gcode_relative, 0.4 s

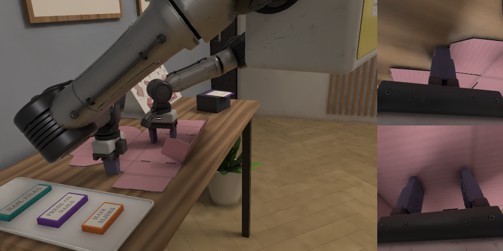R 530 -75 795, 0 0 -100, 91 42 0, 59. L 503 167 792, 0 1 -100, 41 -91 -1, 0. Base. Camera -194 646 1207, 61 -72 -34, -78 -63 -5

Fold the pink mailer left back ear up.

T1 G91 G1 X0.0 Y0.0 Z0.0 A0.0 B0.0 C0.0 S59.6
T2 G91 G1 X2.4 Y-6.3 Z28.2 A0.0 B0.0 C0.0 S0.4
